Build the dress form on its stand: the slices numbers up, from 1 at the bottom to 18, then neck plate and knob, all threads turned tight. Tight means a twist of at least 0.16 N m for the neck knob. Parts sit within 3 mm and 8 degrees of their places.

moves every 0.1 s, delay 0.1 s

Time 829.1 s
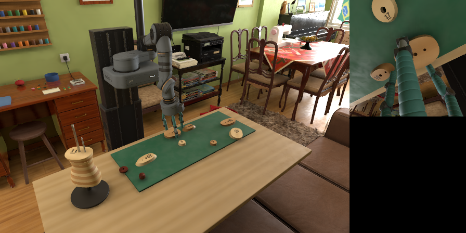C529 R498677517514598511425518437088e483546521

R500476500
R500479500
R500488500
hold
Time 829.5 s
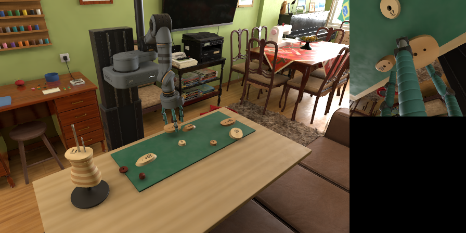C529 R498668517514598511425518437088e483538522

hold
hold
hold
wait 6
R496496491501505501500
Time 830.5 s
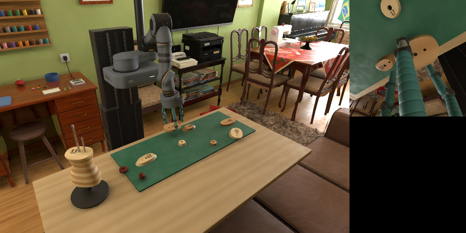C529 R498668517514598512425518437088e483538522

R491491481501511502500
R486486469502519504500
R481481459503525505500
R478477452503530505500
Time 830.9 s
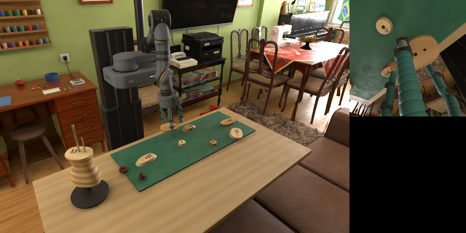C529 R493662505511599510410514460088e481531510

R476476448503532506500e486477460
R474475447503533506500e483479465
R474475446502534506500
R475475446501534505500
